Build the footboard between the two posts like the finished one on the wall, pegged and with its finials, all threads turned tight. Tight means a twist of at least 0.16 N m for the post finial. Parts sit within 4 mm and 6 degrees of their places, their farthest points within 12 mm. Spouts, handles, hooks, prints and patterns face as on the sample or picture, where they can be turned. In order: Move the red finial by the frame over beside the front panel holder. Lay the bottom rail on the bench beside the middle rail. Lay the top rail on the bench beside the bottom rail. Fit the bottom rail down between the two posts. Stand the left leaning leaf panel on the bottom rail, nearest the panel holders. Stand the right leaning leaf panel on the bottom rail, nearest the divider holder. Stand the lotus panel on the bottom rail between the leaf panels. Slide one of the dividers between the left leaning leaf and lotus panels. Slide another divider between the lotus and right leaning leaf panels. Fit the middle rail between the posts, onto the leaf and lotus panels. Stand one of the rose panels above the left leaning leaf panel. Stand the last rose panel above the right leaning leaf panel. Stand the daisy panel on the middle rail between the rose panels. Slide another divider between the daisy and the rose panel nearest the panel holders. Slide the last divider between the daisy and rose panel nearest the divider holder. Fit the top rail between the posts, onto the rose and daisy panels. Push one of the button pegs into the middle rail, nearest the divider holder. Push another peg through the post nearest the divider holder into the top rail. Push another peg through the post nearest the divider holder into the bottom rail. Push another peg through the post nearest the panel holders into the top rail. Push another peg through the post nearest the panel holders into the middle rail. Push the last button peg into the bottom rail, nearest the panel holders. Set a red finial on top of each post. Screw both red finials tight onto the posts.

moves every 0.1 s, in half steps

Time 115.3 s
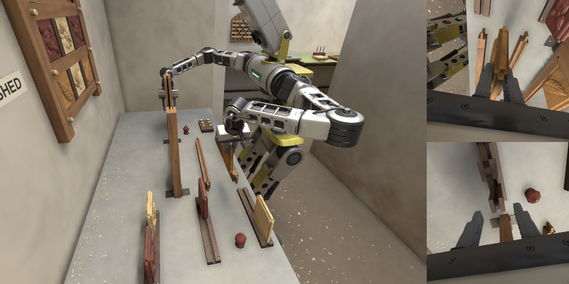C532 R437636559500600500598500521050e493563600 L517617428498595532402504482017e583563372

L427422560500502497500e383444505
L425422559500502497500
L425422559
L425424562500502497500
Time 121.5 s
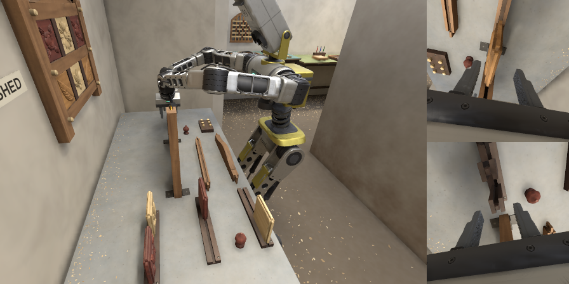C532 R437636559500600500598500521050e493563600 L447618497492594532402499478054e504552431

L472474391489498501500
L468480380489496501500
L467486378490496502500e513494458
L467492378489496501500e515496465
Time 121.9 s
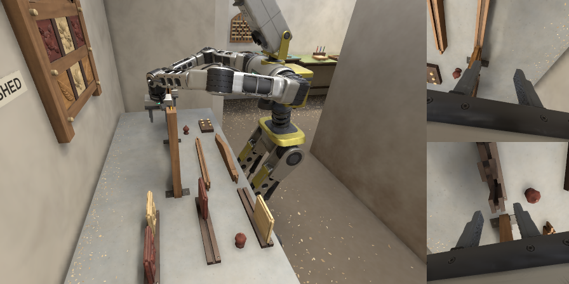C532 R437636559500600500598500521050e493563600 L441613473490596524403496476054e507550421

L468494377489496501500e509502473
L472496375487496499500e507506477
L477498374487498499500e507506480
L484502375486498498500e508508483
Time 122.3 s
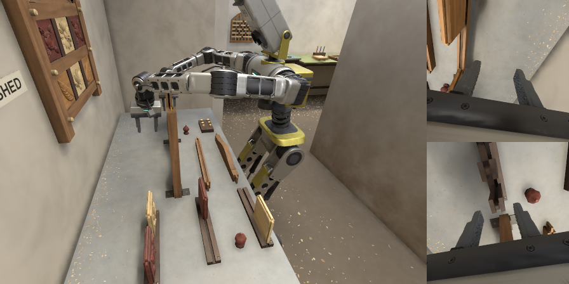C532 R437636559500600500598500521050e493563600 L435612446490598516404494474054e509551416

L491506373483498498500e506508484
L499512373481500497500e506510484
L509516374481500494500e506514484
L526524375480500493500e513510471
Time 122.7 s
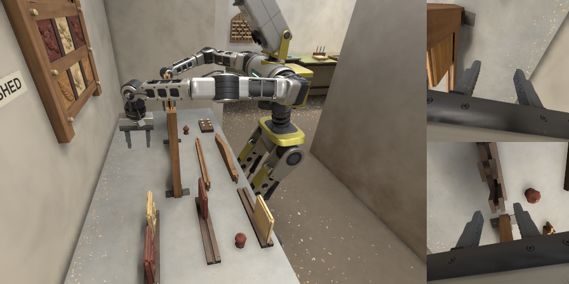C532 R437636559500600500598500521050e493563600 L434614422492600505404494474054e510553412

L538530381478502491500e519506464
L548538387477504490500
L550550397477504487500
L545564414481504488500
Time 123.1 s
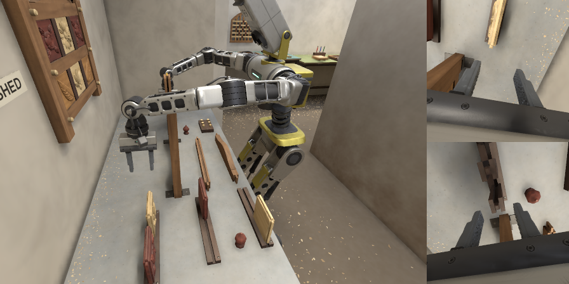C532 R437636559500600500598500521050e493563600 L444623394501599487403498477054e514556404

L535570435485502492500
L522562461491502495500
L508546485
L500524497497500500500
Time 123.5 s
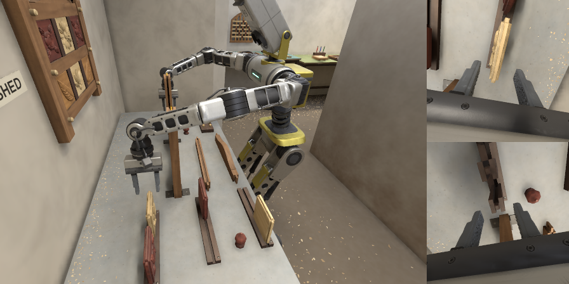C532 R437636559500600500598500521050e493563600 L449635385505598480402501479054e516562402

hold
hold
hold
hold
L500510500
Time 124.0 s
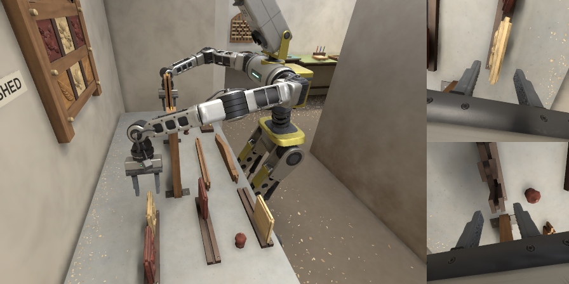C532 R437636559500600500598500521050e493563600 L449636384504598479402500479054e515563402

L500524503
L502540504e492518509
L500546503e488524513
L500540503
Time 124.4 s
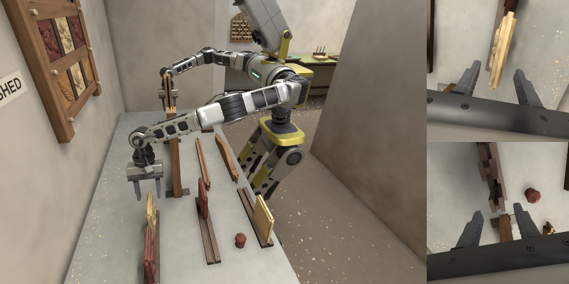C532 R437636559500600500598500521050e493563600 L449642385505598479402500479054e514567404

L501530501
L500512500
L500504500
hold
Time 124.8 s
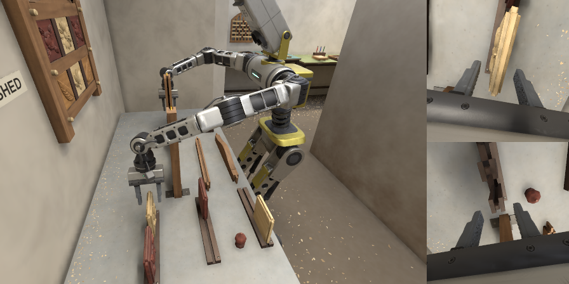C532 R437636559500600500598500521050e493563600 L449648385504598479402500479054e514569405

L499500501501500499460
L500500500501500499460
L500500500500500500460
L501500499500500500482
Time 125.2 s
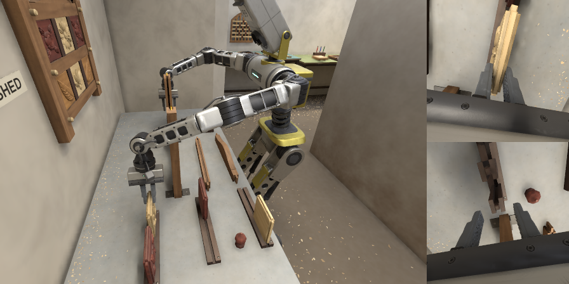C532 R437636559500600500598500521050e493563600 L449648385505598480402501479017e514569405

hold
hold
hold
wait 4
L501480499
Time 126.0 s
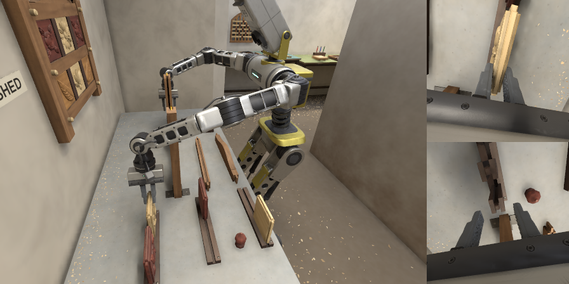C532 R437636559500600500598500521050e493563600 L449647385505598480402501479017e514569405

L500458500
L492428509500502503500
L481408524500504506500
L467400543502506510500e502438504
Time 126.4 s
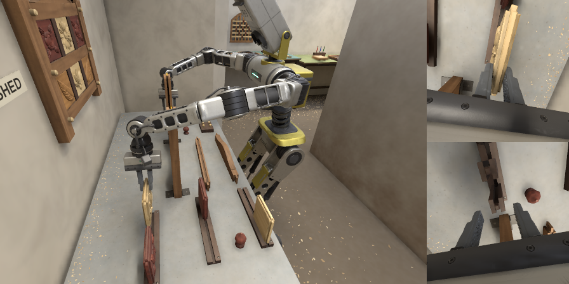C532 R437636559500600500598500521050e493563600 L446631388502598480402498481017e515561402

L454406560502508515500
L442418577504510520500
L441430587504512520500
L446448599501510520500
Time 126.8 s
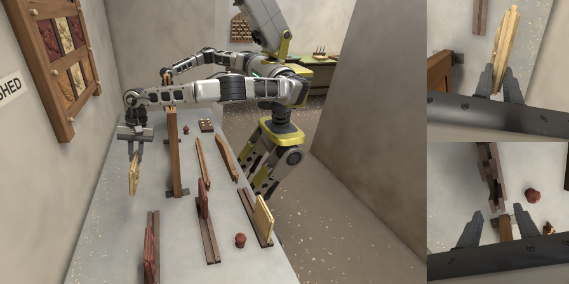C532 R437636559500600500598500521050e493563600 L435615405487598483402485488017e513552407

L455464610501508520500e486472536
L468480619501506517500e484476539
L479492621499504513500e481482545
L486504622498502511500e479490551
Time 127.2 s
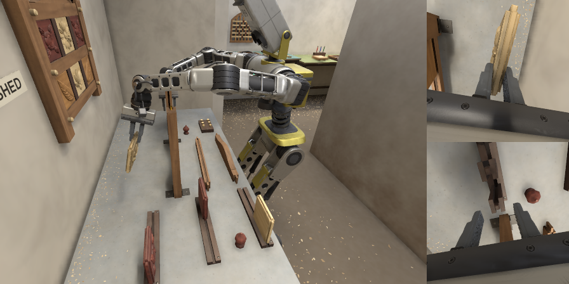C532 R437636559500600500598500521050e493563600 L428611431475595484404473492017e510547415

L492512622498502509500e479496556
L498518622499500507500e478502561
L505522620499498504500e479504568
L516526620499498501500e481506572
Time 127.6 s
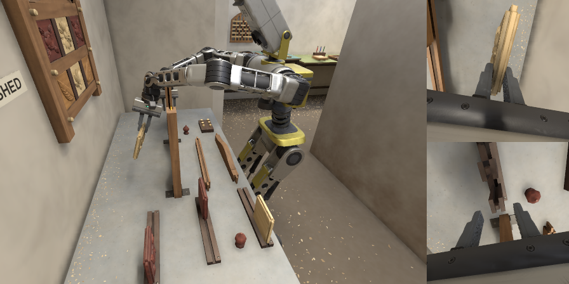C532 R437636559500600500598500521050e493563600 L428616457471594482405469492017e505547429

L527528616498496496500e487510571
L546530601499494486500e489516563
L564530585500492479500e493516550
L579528558500488470500e496514534
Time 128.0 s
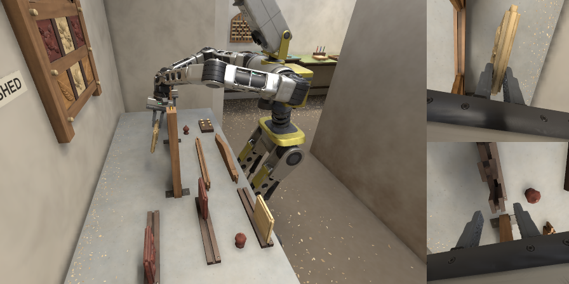C532 R437636559500600500598500521050e493563600 L439622477483597480403480487017e502550442

L588528537500486465500e498512520
L575520519500488470500e496512507
L552514512500492479500e499506504
L527506506499496489500e499504504
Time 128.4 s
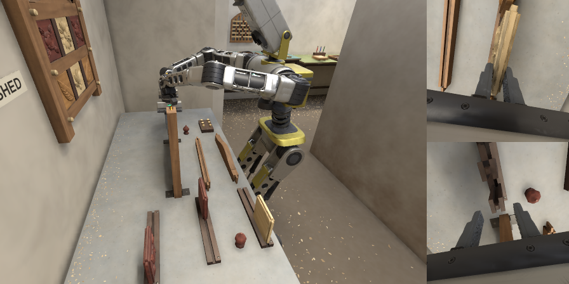C532 R437636559500600500598500521050e493563600 L453626481502598480402498480017e502552445

hold
hold
hold
hold
L499508499501500499500
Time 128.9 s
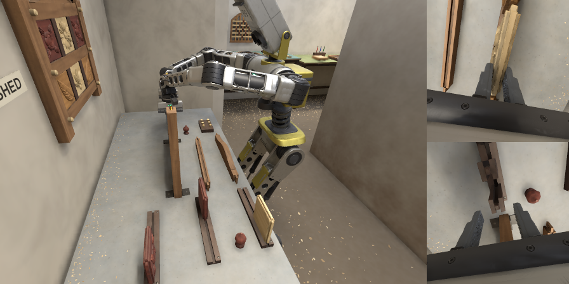C532 R437636559500600500598500521050e493563600 L454627481504598480402500479017e502552445

L499516499501498499500
L499520501
L499518501
L500516500
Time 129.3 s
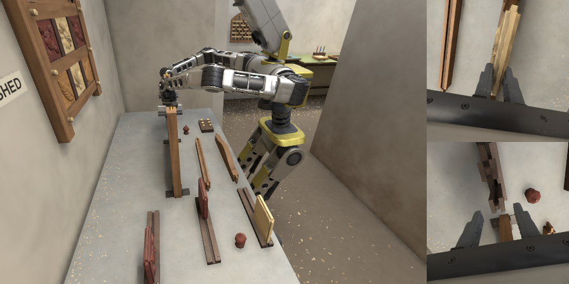C532 R437636559500600500598500521050e493563600 L454630482505598480402500478017e502555446

L500514500
L500508500
hold
hold
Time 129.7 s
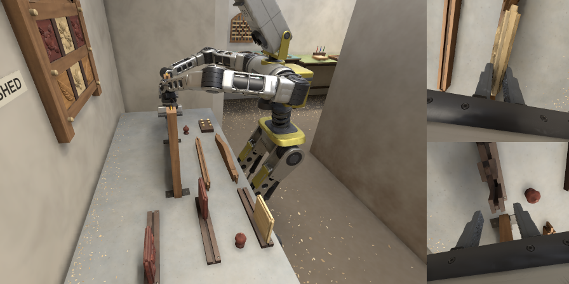C532 R437636559500600500598500521050e493563600 L453632481505598480402500478017e501556446

R499514499 L500504500
R499530499 L500502500500500500529
R499546499
R499552499 L500498500
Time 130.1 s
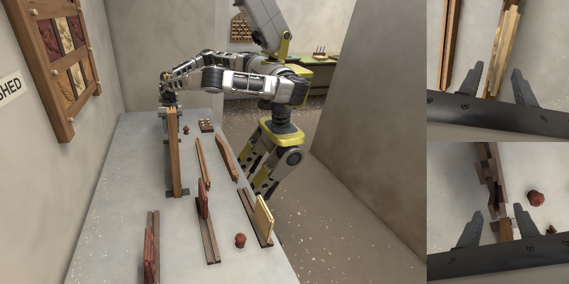C532 R437644559500600500598500521050e493566599 L453632481505598480402501478046e501556446

R500546500 L501482501
R500534500 L500462500
R500516500 L501450499
R500506500501500501460 L503448497e505466494
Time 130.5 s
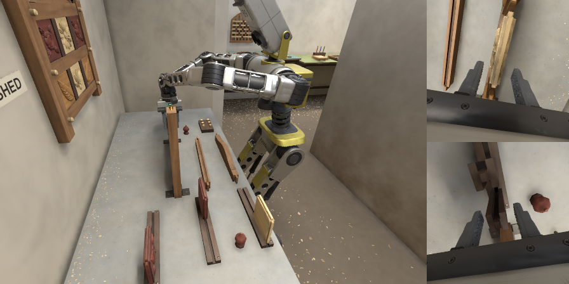C532 R437650559500600500598500521049e492569598 L454624481505598480402500478046e502553445

R500500500501500501460 L508458485503498500500e506466478
R500498500500500500465 L518470471503496500500e508468459
L533476449504494501500e516464428
L546476431506492500500e526460408
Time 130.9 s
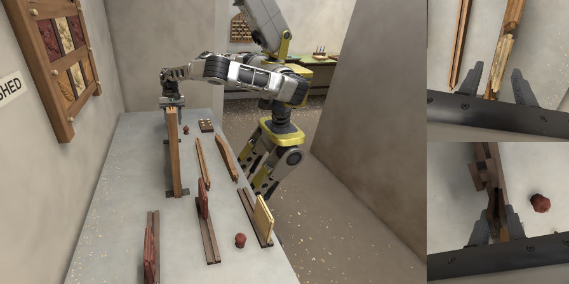C532 R437650559500600500598500521025e492569598 L457618475505598482403500476046e504545436

L564490417507494501500
L578508414509498502500
R500500500 L586524416510500504500
L588534420511504502500e565496392
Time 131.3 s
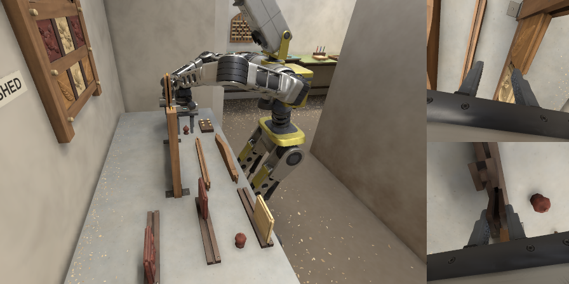C532 R437650559500600500598500521025e492569598 L475619455502599490404500473046e514540411

L588538423511506502500
L587540425510506501500
L580540429509504502500
L572536435507504501500e580538424
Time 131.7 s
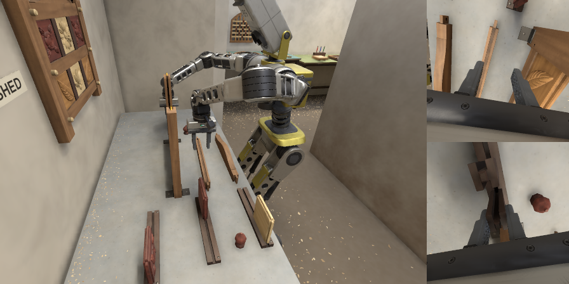C532 R437650559500600500598500521025e492569598 L493628440500600497403499477046e531543390

L554526452506504500500e565538443
L535518467
L516510485501502499500
hold
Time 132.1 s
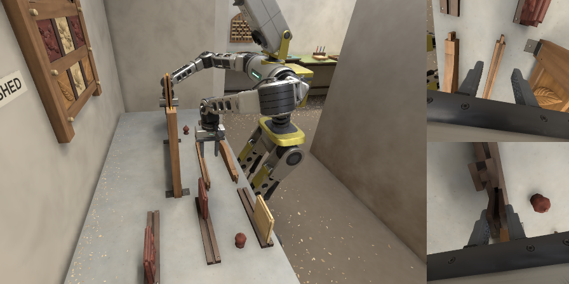C532 R437650559500600500598500521025e492569598 L500631434500600500402500479046e541549382

L500500500500500500500
hold
R500496500
R500484500
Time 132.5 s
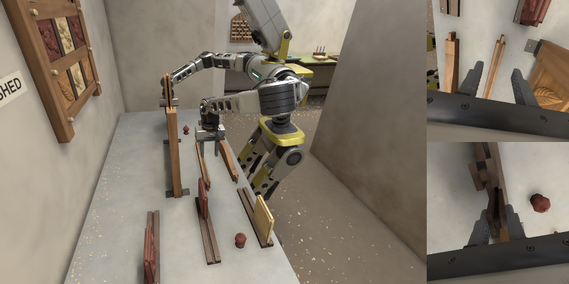C532 R437649559500600500598500521025e492569598 L500631434500600500402500479046e541549382

R500470500
R507466498499502501500
R520466496497502503500
R538456491494500503500
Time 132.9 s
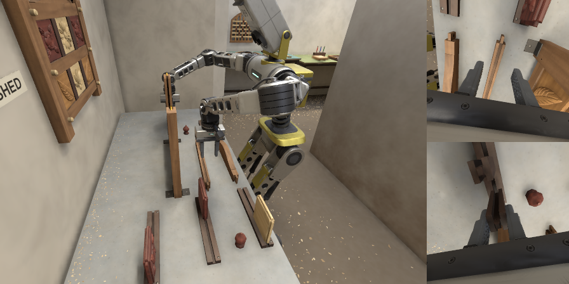C532 R439642558498600499598502520025e494566601 L500631434500600500402500479046e541549382

R557440487492500506500e541472547 Le500502500
R571426484490500508500e554472557
R580418480489500509500e559476554
R579416475488500508500
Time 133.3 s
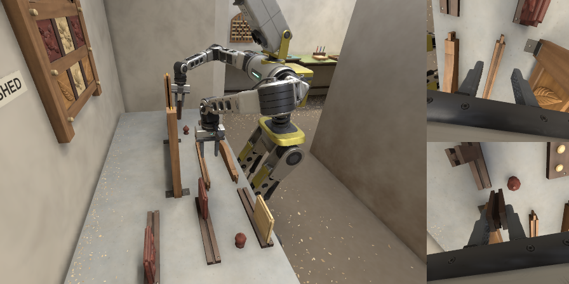C532 R455626554491599491597510520025e504561612 L500631434500600500402500479046e541549382

R578416465489500506500
R567418447493502505500
R553424427494500503500
R535432408
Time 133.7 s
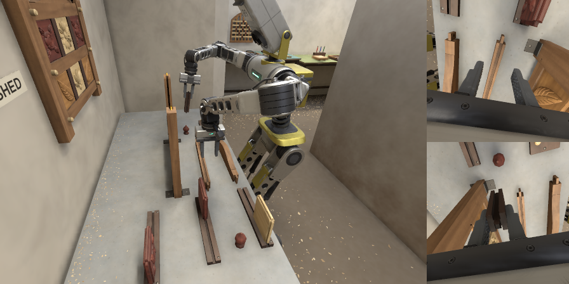C532 R468609542487598486597515519025e509557615 L500631434500600500402500479046e541549382

R522440396e434456435
R509450389503500497500e425450413
R499458388504500496500e427454399
R490466386504500496500e434462392
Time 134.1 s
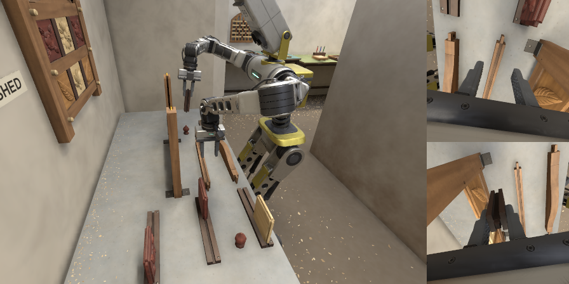C532 R469598518490599489597512520025e493548597 L500631434500600500402500479046e541549382

R486470385504500496500e443468384
R481474383505500494500e454474378
R479478384505498494500e465480374
R479480384507498495500e476486371
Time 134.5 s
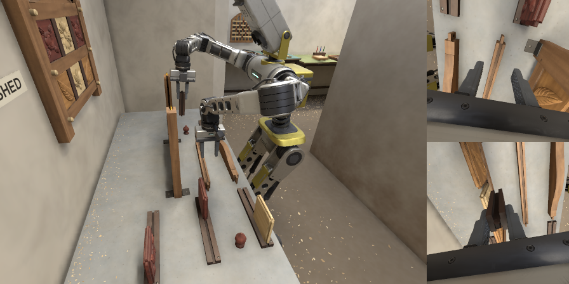C532 R465593493495600493598506520025e483542571 L500631434500600500402500479046e541549382

R479486384507500495500e488492368
R477492382507500495500e500500365
R477502385504498496500e510510364
R479518398504498496500e519520377
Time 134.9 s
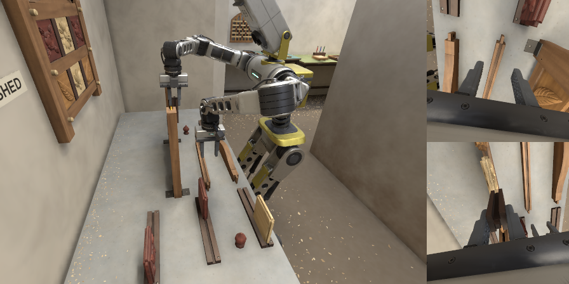C532 R460592468499600498598501521025e483542541 L500631434500600500402500479046e541549382

R483532417504500498500
R487538448503500500500
R493538478
R494524495
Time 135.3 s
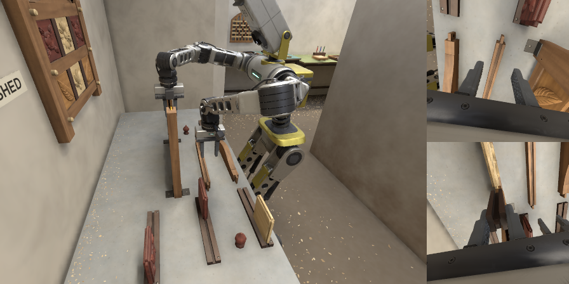C532 R458600459500600500598500521025e486547526 L500631434500600500402500479046e541549382

L500500500
hold
hold
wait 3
R500500503
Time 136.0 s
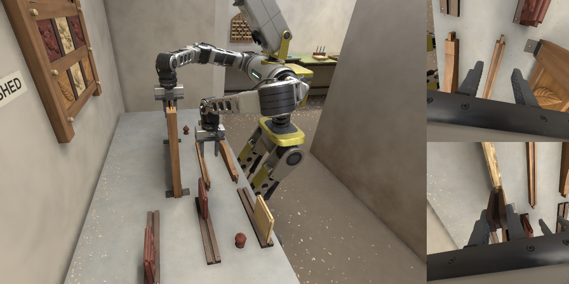C532 R458600459500600500598500521025e486548526 L500631434500600500402500479046e541549382

hold
hold
hold
R499510499
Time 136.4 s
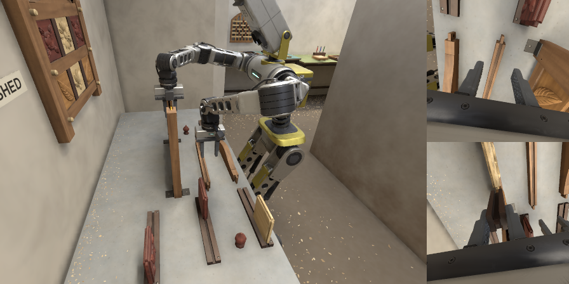C532 R458600459500600500598500521025e486548526 L500631434500600500402500479046e541549382

R500520497501500499500
R501524499
R500526500
R499538501
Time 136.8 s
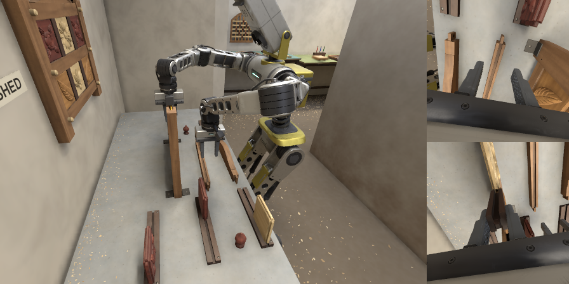C532 R458606459500600501598499521025e485550525 L500631434500600500402500479046e541549382

R500552500
R500568500
R500578500e496536496
R500580500e499534499
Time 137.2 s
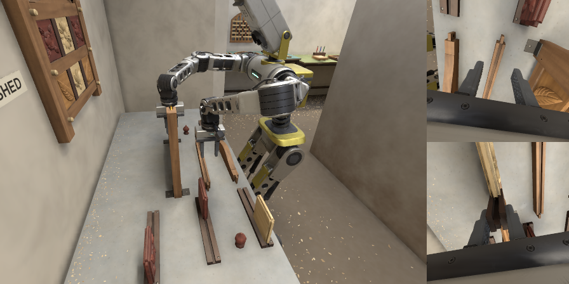C532 R458621459501600500598499521025e484557525 L500631434500600500402500479046e541549382

R500574500
R500558500
R500542500
R500530500
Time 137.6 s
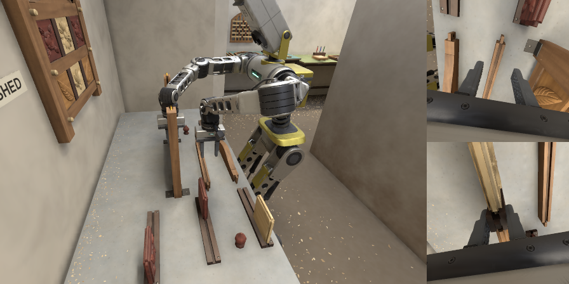C532 R458632459501600501598499521025e484564525 L500631434500600500402500479046e541549382

R500522500
R500514500
hold
hold
hold
R500506500
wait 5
R500504500
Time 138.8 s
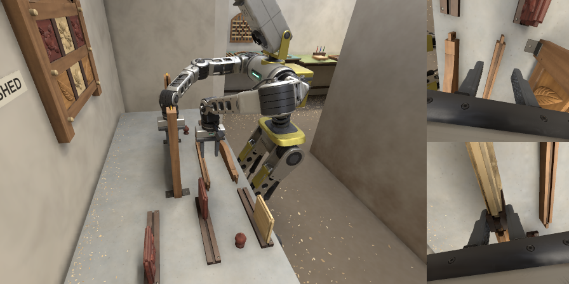C532 R458634459500600500598500521025e484566524 L500631434500600500402500479046e541549382

R500502500500500500521
hold
hold
hold
R500496500
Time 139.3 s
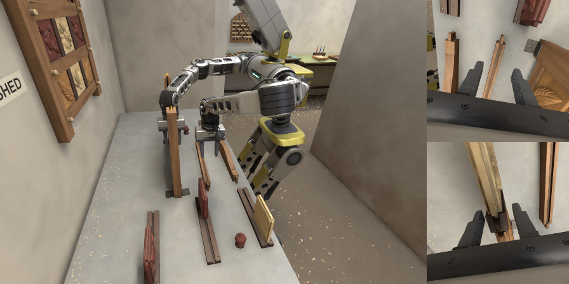C532 R458634459500600500598500521046e484566524 L500631434500600500402500479046e541549382

R500480500
R500462500500500500504
R500446500
R500438506e498460509
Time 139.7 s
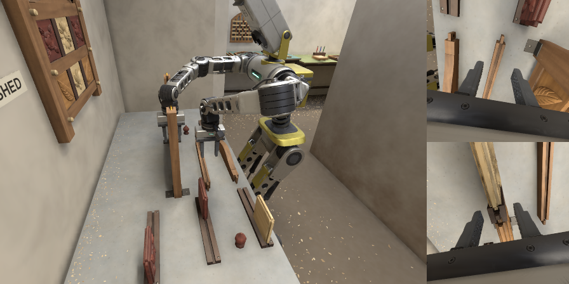C532 R458627459500600500598500521050e484562525 L500631434500600500402500479046e541549382

R505444524500498500500
R512456549
R518468581500496500500
R524476605501496501500
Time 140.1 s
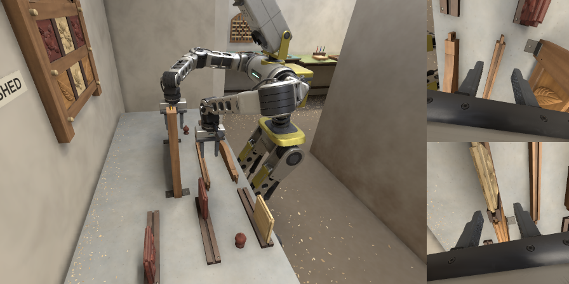C532 R460617469500600500597500523050e480554538 L500631434500600500402500479046e541549382

R527484616501496501500e489470622
R527490619500496500500
R529496620501494499500
R527498622503494500500
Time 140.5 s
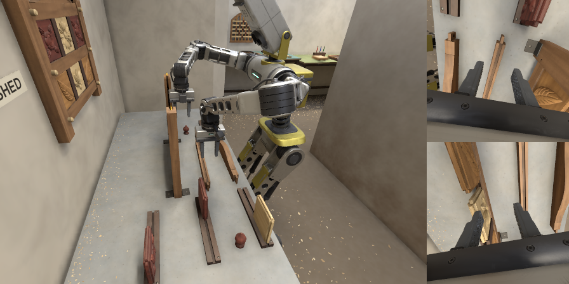C532 R466614494499600500596501526050e480550564 L500631434500600500402500479046e541549382

R526500620501494501500e529492617
R525502622501496501500
R519504622503496500500
R512508624
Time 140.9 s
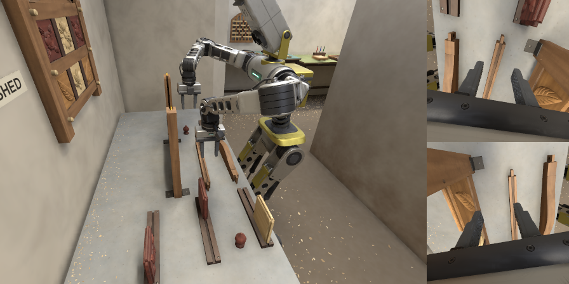C532 R471614520497600501595502530050e488550589 L500631434500600500402500479046e541549382

R501512625504498501500
R489516622504498501500e568516589
R473522616506500500500
R457528610508502500500
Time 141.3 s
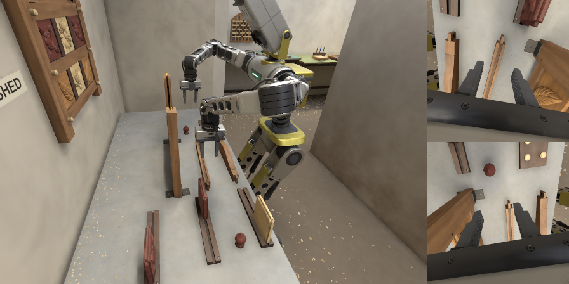C532 R469618546497600503595502531050e502554609 L500631434500600500402500479046e541549382

R437536597510504501500
R419540581510506501500
R407544564510508501500
R402546555510508501500e463506466
